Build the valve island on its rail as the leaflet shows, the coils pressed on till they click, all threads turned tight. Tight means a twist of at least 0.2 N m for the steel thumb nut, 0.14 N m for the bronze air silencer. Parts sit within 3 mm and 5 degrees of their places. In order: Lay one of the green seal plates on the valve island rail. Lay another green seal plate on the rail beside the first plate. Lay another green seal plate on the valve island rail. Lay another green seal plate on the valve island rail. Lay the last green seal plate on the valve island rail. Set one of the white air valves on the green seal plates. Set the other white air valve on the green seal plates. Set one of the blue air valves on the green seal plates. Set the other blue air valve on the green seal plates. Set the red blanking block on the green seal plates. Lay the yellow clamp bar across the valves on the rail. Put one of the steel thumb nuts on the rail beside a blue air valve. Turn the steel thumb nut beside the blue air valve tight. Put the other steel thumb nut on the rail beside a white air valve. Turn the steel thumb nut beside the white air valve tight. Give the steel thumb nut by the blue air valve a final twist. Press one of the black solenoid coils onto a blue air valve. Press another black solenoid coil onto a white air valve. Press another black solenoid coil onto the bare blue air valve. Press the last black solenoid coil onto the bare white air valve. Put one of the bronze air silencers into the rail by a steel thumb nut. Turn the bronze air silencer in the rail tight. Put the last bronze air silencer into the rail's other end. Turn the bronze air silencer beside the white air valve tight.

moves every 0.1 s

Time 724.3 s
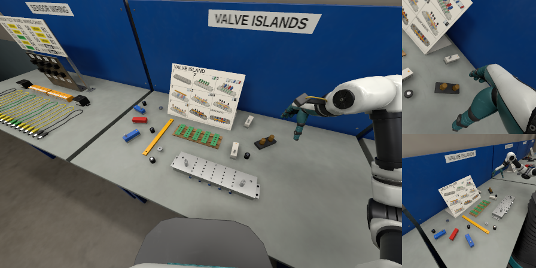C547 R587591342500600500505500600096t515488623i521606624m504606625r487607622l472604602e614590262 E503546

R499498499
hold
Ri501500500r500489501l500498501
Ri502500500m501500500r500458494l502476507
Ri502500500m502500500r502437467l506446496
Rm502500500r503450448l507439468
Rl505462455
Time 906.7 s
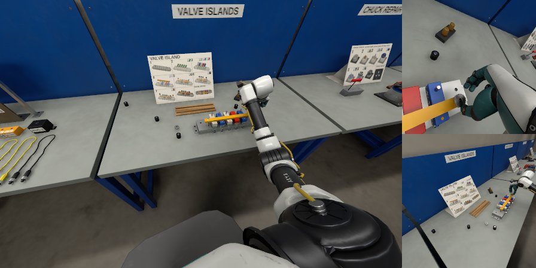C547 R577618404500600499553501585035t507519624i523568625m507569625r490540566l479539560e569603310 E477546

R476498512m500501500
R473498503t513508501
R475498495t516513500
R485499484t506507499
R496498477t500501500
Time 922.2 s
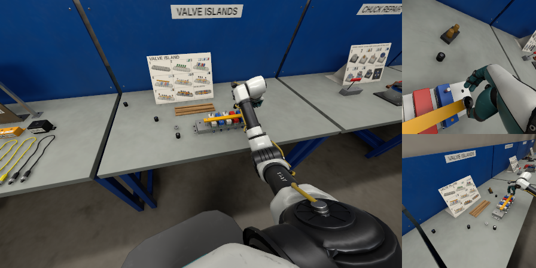C547 R570619406500600500552500585035t504519624i523569625m507569625r490540566l479539560e561604312 E477546

R483498493501491501500t522508501
R503500491500483499500t508504500
R515498490500478500500t501499500
R515497489500478501500
R509497492500486500500t497498500
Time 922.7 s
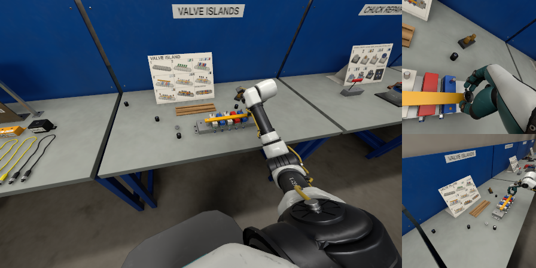C547 R572619401500600500526500597029t517525624i523569625m507569625r490540566l479539560e575605305 E477546

R502498497500494500500
hold
hold
Rt500504500i500495500m500495500
hold
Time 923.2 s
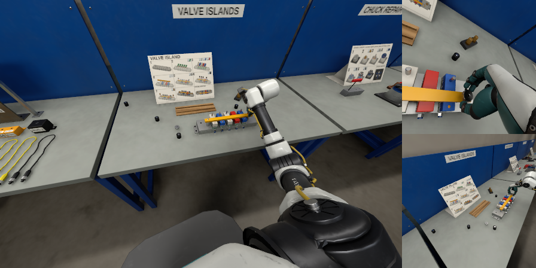C547 R573619401500600500521500598025t515526624i523567625m507566625r490540566l479539560e578604304 E477546

R500498498t500504500i500495500m500495500
Rt500504500i500495500m500495500
Rt500499500i500495500m499500500
Ri500495500
Rt500507499i500497499m500496499
Rt502520494i499491496m500489496r500500498l500501498
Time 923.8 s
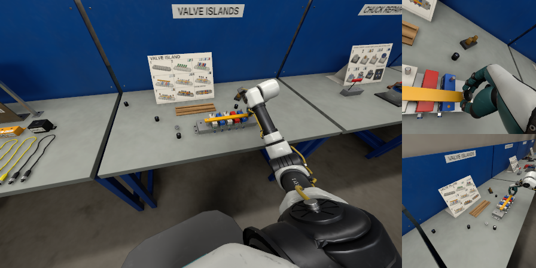C547 R573619401500600500521500598019t515528624i524561626m506564625r490540566l479539560e578604304 E477546

R499498498500502500500t502522493i498490496m500489496r500500497l501500497
R499498498500512500500t502523492i498489496m499488495l501501497
R499497499500523500500t502524491i498488496m499487494r500500497l501501497
R499497499500528500500t503525490m499486493r500500497
R500497499500529499500t506528489i497487495m500484493r500500497l500500498
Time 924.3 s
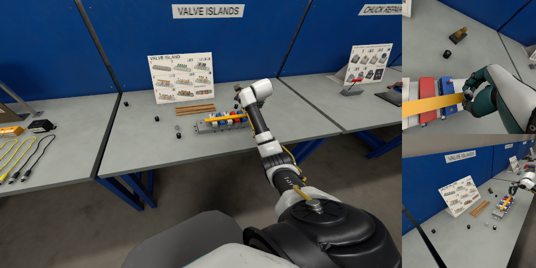C547 R573620401499600500547501589015t511531623i524559625m506563625r490540562l479540555e569606307 E477546

R501497498500529499500t509531487i497486494m500482492r500500497l500500498
R501497498500529499500t511533485i497485494m499481491l500500498
R501497498500529499500t513533485r500501497l500501498
R501497497500529499500t515533485i496487494m498480490l500501498
R501497497500529500500
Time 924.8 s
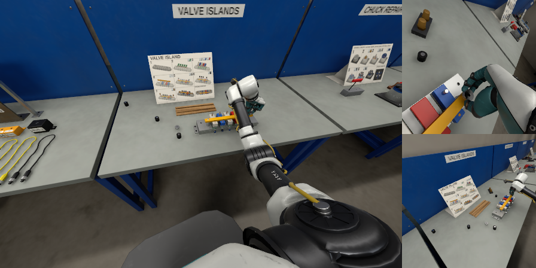C547 R573620401500600500585500553013t507533623i526557624m506563625r490541557l479541552e555604313 E477546

R501497497500529500500t517532485r499501499l500501499
R501497497500530500500
R500497497500528500500t520532485i495486494m497479489r499501499
R499497498500518500500t521533485r500501499
Rt522533485i495484493m499483492
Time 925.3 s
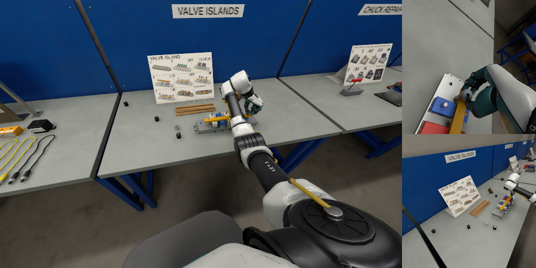C547 R573620401500600500600500510011t506533622i525560625m503558623r490542556l478542551e546595320 E477546

Rt523532484i496482492m502488494
hold
Rt515525490i497486494m500490495
Rt505509498i497495498m499496498
Rt499499500i498501500m499501500
